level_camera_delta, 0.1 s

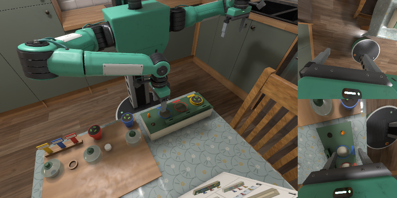R 17 513 476, 0 100 0, -40 0 92, 70. L 433 350 835, 1 100 0, -91 1 -42, 110. Camera 635, -4 71 70, 100 6 0

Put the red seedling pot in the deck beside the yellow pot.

R450498484500500501500 L500500500500500500500
